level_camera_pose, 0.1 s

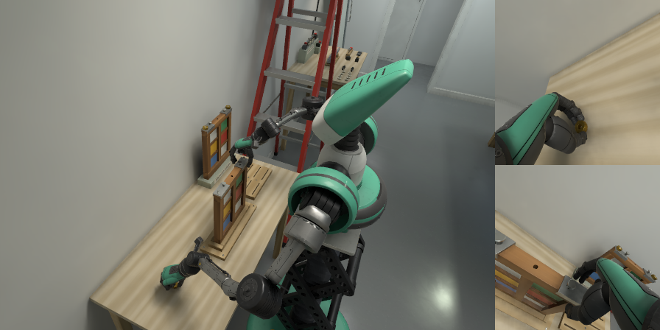R 18 835 1068, -2 100 -2, -91 -1 42, 48, tips 15 15 124, 23 78 126, 6 78 125, -10 40 65, -22 39 60. L -224 1143 680, 0 100 0, 100 0 -8, 18, tips 15 -28 124, 24 -61 125, 6 -61 125, -10 -42 56, -22 -42 51. Base. Camera 1158, 3 62 78, 100 -5 0
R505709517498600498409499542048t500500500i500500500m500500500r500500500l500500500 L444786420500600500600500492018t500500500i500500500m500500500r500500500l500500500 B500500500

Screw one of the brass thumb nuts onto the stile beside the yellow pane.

R504704517499600497409500541045t500503500i500497499m500498500r500500501 L444780421501600500600499494003t502479494i498511496m499510496r500500501
